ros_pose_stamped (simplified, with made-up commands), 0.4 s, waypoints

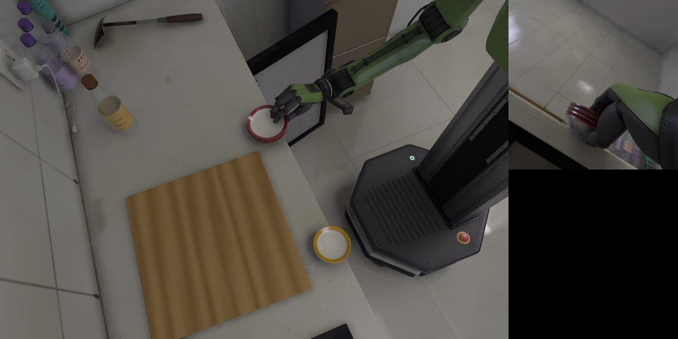R 477 -240 429, 91 13 -40, 39 6 92, 23, tips 15 21 124, 24 58 126, 6 59 125, -10 40 63. Base. Camera 631 270 1254, -4 -43 -90, -93 34 -11
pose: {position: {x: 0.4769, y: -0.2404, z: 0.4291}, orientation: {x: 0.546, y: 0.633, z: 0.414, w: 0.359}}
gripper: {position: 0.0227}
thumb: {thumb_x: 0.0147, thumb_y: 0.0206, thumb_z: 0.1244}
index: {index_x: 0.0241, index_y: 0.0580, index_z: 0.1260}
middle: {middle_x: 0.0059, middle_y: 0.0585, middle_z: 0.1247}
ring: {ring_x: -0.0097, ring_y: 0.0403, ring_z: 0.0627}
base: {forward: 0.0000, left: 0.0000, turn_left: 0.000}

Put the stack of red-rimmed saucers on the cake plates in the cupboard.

pose: {position: {x: 0.4768, y: -0.2404, z: 0.4324}, orientation: {x: 0.546, y: 0.636, z: 0.412, w: 0.357}}
gripper: {position: 0.0080}
thumb: {thumb_x: 0.0167, thumb_y: 0.0436, thumb_z: 0.1184}
index: {index_x: 0.0211, index_y: 0.0441, index_z: 0.1211}
middle: {middle_x: 0.0055, middle_y: 0.0477, middle_z: 0.1209}
ring: {ring_x: -0.0097, ring_y: 0.0413, ring_z: 0.0578}
